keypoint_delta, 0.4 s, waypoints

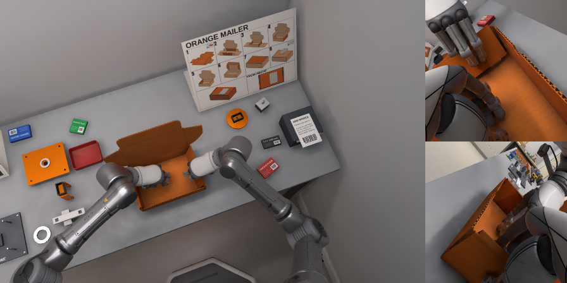R -53 1276 309, -19 97 15, -92 -12 -37, 15, tips 16 34 133, 25 66 134, 6 65 133, -11 45 65. L -201 1301 272, 1 100 0, -94 1 -35, 14, tips 17 -40 131, 25 -72 135, 7 -68 133, -11 -44 68. Base. Camera 2099, 0 95 32, 100 0 0

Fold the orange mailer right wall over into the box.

R503507502485497493513501504t498520494i498488496m500490496r500500499 L499506499482500494513500506t497513503i501497500m500495502r500500503 B500500500
